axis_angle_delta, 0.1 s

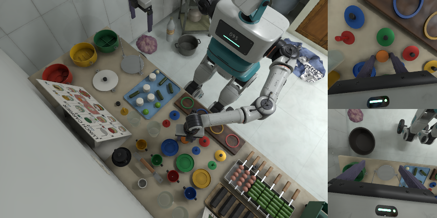R 351 -453 214, 0 0 -100, 0 100 0, 128. L 605 159 13, 0 0 -100, -66 75 0, 59. Base. Camera 916 258 1045, -31 -27 -91, -71 70 4

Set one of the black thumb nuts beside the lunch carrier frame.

left position: 0.0 0.0 1.3
base: 0.0 0.0 0.0
